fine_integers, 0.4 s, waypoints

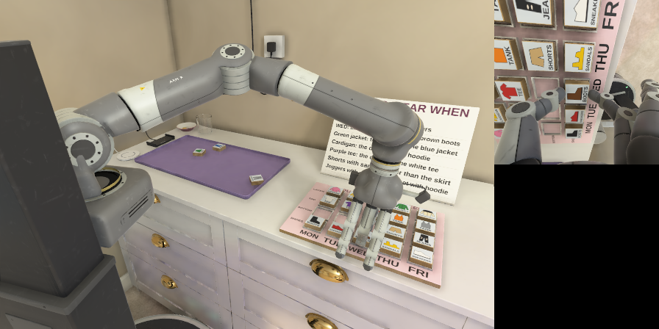R 250 -607 42, -2 8 -100, -96 27 4, 40, tips 0 -33 176, 30 116 164, 0 31 178, -30 116 164. Base. Camera -382 -500 533, 85 26 -45, 27 -96 -4
24961,-60665,4199,-18670,24798,1160,4047,0,-3262,17553,3034,11554,16440,0,3115,17807,-3034,11647,16411,0,0,0

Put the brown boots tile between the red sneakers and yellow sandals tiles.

24966,-60669,3888,-18676,24815,1204,3787,0,-3231,17536,3034,11545,16449,0,2987,17762,-3034,11796,16361,1,1,-5
